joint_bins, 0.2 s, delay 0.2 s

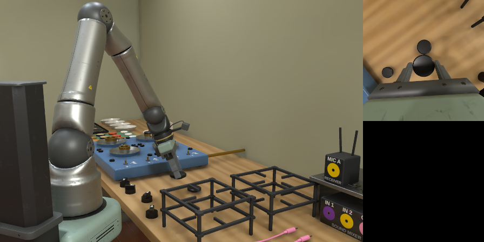R joints -15 22 -28 133 -26 19 85, 422 -137 920, 11 -34 -93, -94 -33 0, 58. Torso joints 535. Base. Camera -657 -598 1307, 91 38 -17, 38 -93 -1

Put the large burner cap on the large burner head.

121 128 143 114 129 135 113 115 128 128 128 128
